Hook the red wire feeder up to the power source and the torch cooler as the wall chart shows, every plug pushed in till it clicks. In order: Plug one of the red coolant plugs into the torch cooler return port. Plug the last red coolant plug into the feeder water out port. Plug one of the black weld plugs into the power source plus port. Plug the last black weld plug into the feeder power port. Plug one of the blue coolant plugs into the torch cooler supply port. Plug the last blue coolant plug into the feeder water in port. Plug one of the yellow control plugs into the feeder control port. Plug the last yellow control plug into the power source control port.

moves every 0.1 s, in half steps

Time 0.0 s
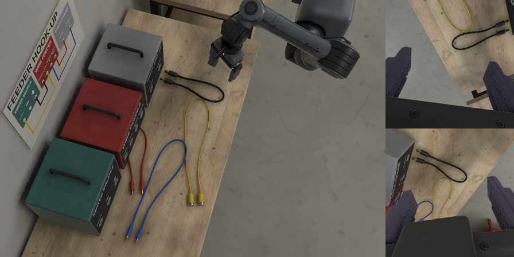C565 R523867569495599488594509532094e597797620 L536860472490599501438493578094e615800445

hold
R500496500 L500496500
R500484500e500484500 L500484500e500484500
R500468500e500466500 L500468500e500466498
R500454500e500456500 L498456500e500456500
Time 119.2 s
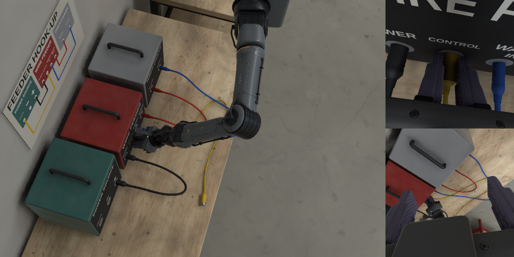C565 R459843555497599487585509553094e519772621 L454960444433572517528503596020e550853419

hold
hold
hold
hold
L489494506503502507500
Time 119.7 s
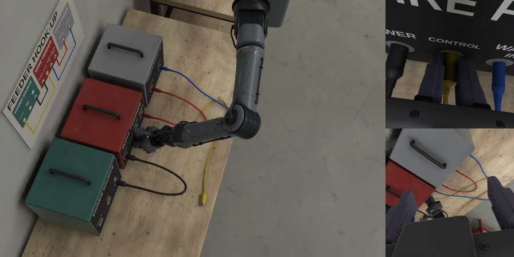C565 R459843555498599487584509553094e519772621 L454960444433572517528503596020e550853419

L493496505
hold
hold
L497496504
L502496500
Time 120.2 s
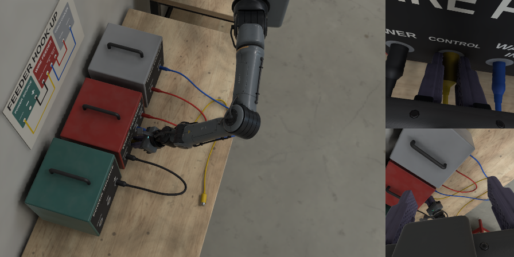C565 R459843555497599487584509553094e519772621 L454960444431571518528503596020e550853419

hold
hold
L500500500500500500500
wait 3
L502500498500500500515
L502500498500500500514
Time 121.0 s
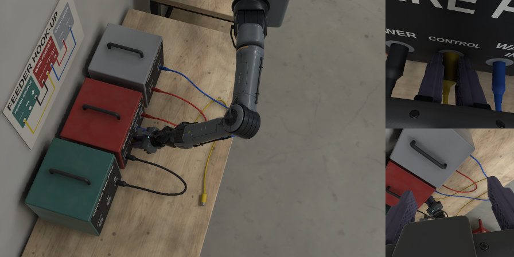C565 R459843555497599487584509553094e519772621 L454960444431570518528503596020e550853419

hold
hold
hold
hold
hold
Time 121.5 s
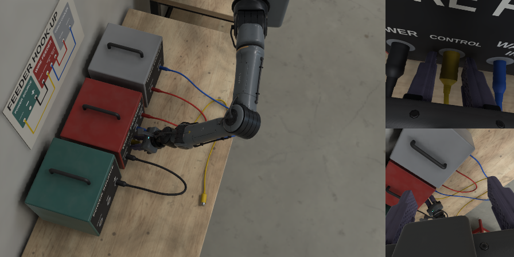C565 R459843555497599487584509553094e519772621 L455960443431571518528503596034e550853419

L506494499
L514484498502500502500
L526474492
L534468487500496500500
L544464478500486498500
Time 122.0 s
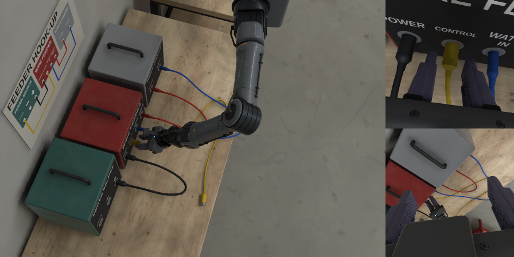C565 R459843555497599487584509553094e519772621 L461954441430570516525503597034e550843419

L551466471500476498500
L554472462500466498500
L555482456503458496500
L556486452503454494500
L554488452503452494500
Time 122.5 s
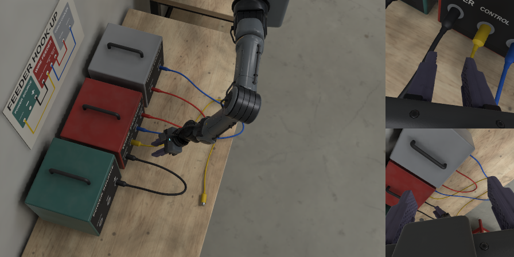C565 R459843555497599487584509553094e519772621 L477947429432573491488501599034e548826420

L554488452503450496500
L558490452503450496500
L560494452503450496500
L558500454500450498500
L557504456500450500500
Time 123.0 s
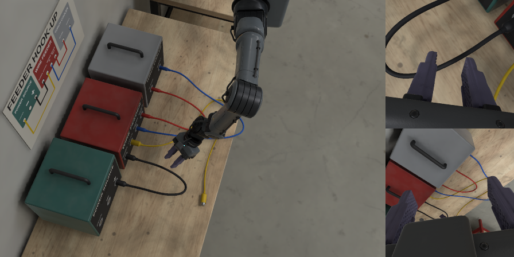C565 R459843555497599487584509553094e519772621 L493945416445574462443499582034e548820422

L559510456500452500500
L561514457498450500500
L561516457498450500500
L561516459498450500500
L563518459498450500500
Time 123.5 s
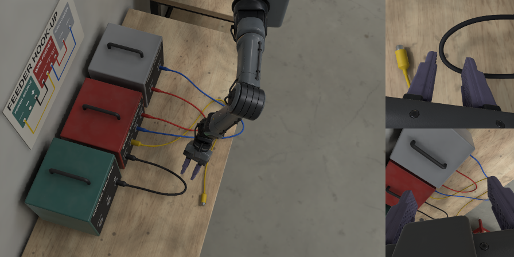C565 R459843555497599487584509553094e519772621 L510949404468573440411500546034e550822421

L561522461498450500500
L559528460498452500500
L551534467498458500500
L544538474498464500500
L531534482498474500500
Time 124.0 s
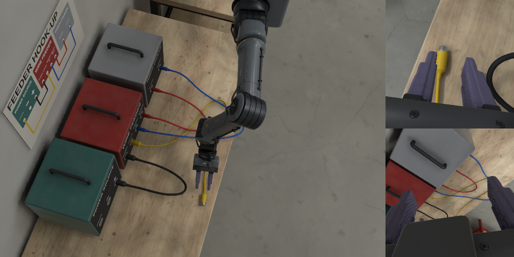C565 R459843555497599487584509553094e519772621 L524958395493572431400499509034e552833419

L520526489498484498500
L509514495
L502504498500498500500
hold
hold
L499510496500502500500
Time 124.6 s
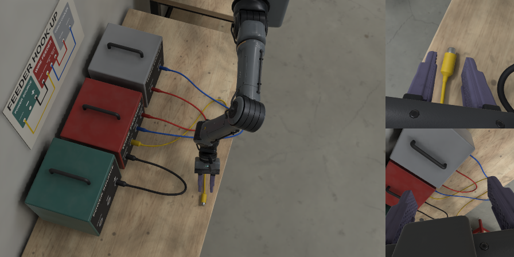C565 R459843555497599487584509553094e519772621 L526960394497572430400500504034e552838418

L496522487500506500500
L497538481500508500500
L497548479500510500500
L496550485500508500500
L497544491
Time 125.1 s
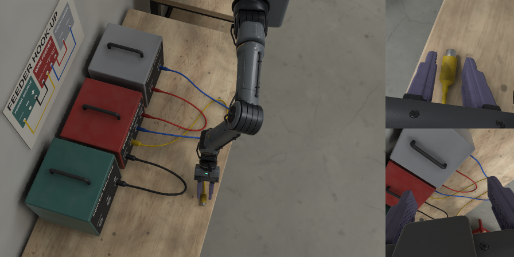C565 R459843555497599487584509553094e519772621 L525971390493571430401500511034e552845418

L498530498502502500500
L500518500
L500508498
hold
L500500500500500500466
hold
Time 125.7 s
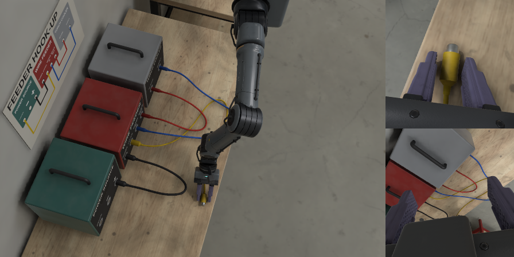C565 R459843555497599487584509553094e519772621 L525975389492572431401500511034e552849418

hold
hold
L498500500
hold
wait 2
L500490500
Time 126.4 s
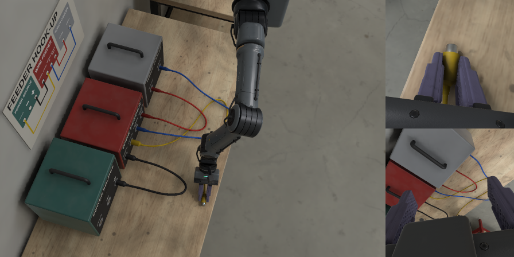C565 R459843555497599487584509553094e519772621 L525975389492572431401500512020e552849418

L500478500
L498458498
L498440498
L495428495498502498500
L491426491499506496500
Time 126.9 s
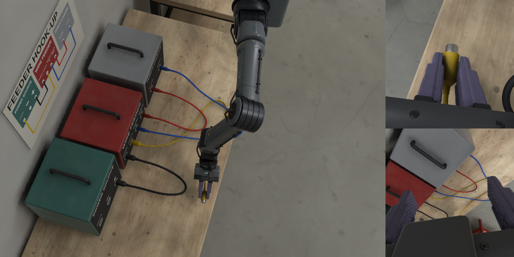C565 R459843555497599487584509553094e519772621 L525962389492572431401501512020e552837418

L487442480497514491500
L481462467494524487500
L472482457491532482500
L465494450487538482500
L464502446485542481500
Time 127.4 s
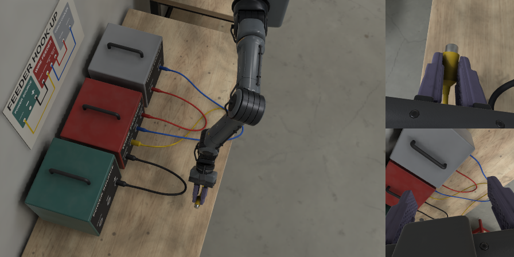C565 R459843555497599487584509553094e519772621 L518953379484568429408516536020e551829420

L464504446483544481500
L462504446481544481500
L462504446480544483500
L462504446480544487500
L459502447478544487500
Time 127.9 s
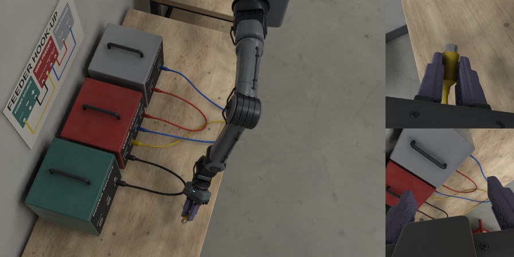C565 R459843555497599487584509553094e519772621 L508954365467561428431537562020e550835419

L452502454479544489500
L441502461479546491500
L425498473481548491500
L409496486483548489500
L389494497485548490500
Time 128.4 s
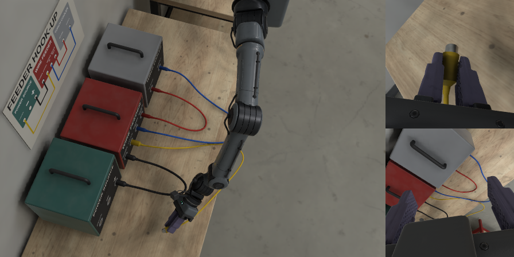C565 R459843555497599487584509553094e519772621 L491954355443553437467556576020e552848418

L380494506487548490500
L377494510487548492500
L377494510489546494500
L385498511489540494500
L397502511488534496500
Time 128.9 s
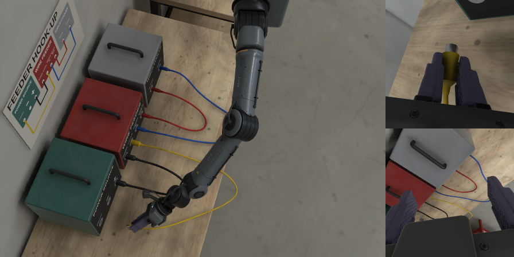C565 R459843555497599487584509553094e519772621 L456953356423551462510568573020e549866422

L415512511492524499500
L431520514496514499500
L450524513
L464522511500502500500
L479518507
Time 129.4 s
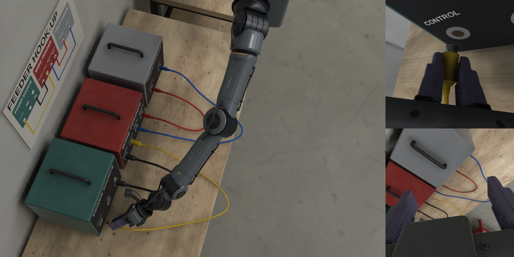C565 R459843555497599487584509553094e519772621 L438958359419551471520571568020e534881431

L487510504
L494504501
hold
hold
hold
L498498500
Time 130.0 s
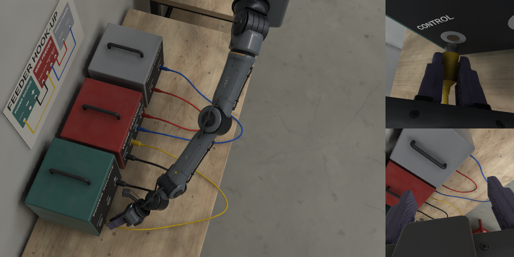C565 R459843555497599487584509553094e519772621 L436960360419551471520571568020e531883434

L494498501498502498500
L491500503
L490500502
L489500504
L489500504
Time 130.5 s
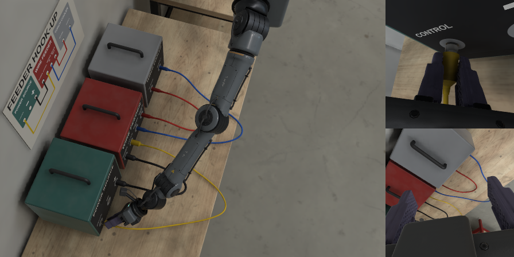C565 R459843555497599487584509553094e519772621 L434960360419551471521571568020e528883435

L490500502
L490498502
L489496504
L487496506
L483496507
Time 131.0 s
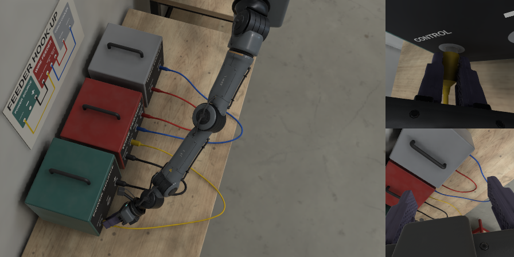C565 R459843555497599487584509553094e519772621 L432960361420552470521571567020e526884436

L481494507
L480494509
L478494509
L474494510
L472492512
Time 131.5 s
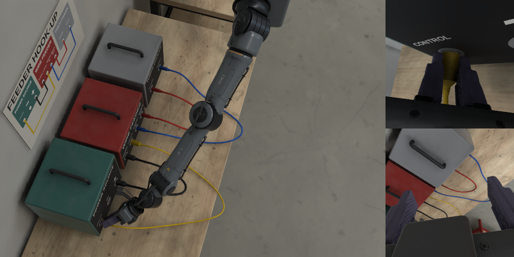C565 R459843555498599487584509553094e519772621 L431960361420553470521571567020e523884438

L470492514
L470492514
L465490515
L463490517
L490494499500500500500
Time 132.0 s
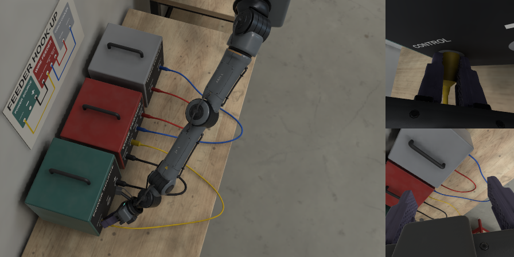C565 R460843555498599487584509553094e519772621 L431960361421553470521570568020e519885441

hold
L488494500500500502500
hold
hold
L486494502
hold
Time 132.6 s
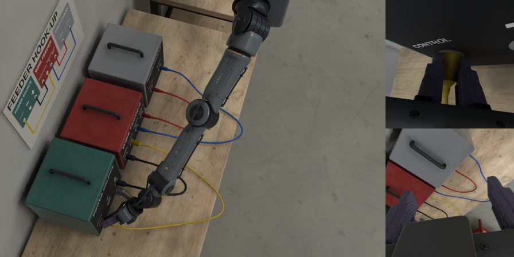C565 R459843555498599487584509553094e519772621 L431960361421553471522570568020e520884440

L490494500
L492496499
hold
hold
hold
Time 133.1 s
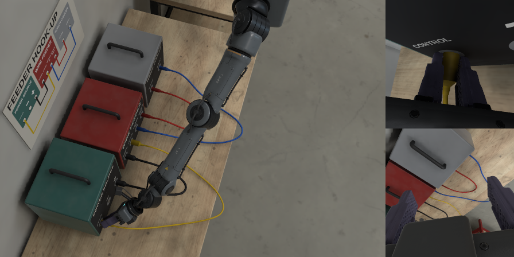C565 R459843555497599487584509553094e519772621 L431960361420553471522570568020e520885440

L501494496
L509494497
L510494498
hold
hold
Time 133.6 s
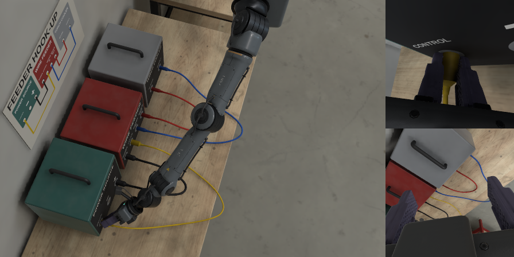C565 R458843555497599487584509553094e519772621 L431960361421553470521570568020e525883436

L502500500500500500500
hold
hold
hold
L502500500
hold
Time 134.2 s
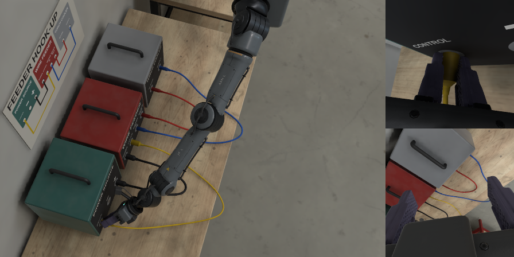C565 R459843555497599487584509553094e519772621 L431960361421553469521570568020e525883437

hold
hold
L500500500
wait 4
L500500500500500500515
L500500500500500500514
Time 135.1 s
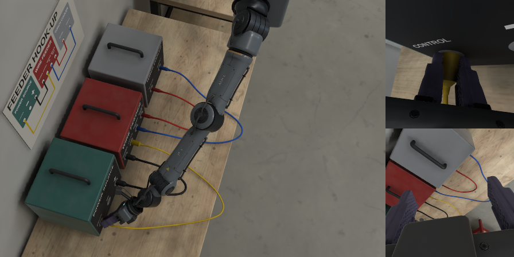C565 R459843555497599487584509553094e519772621 L431960361421553469521570568020e524883437

hold
hold
hold
hold
L508498499
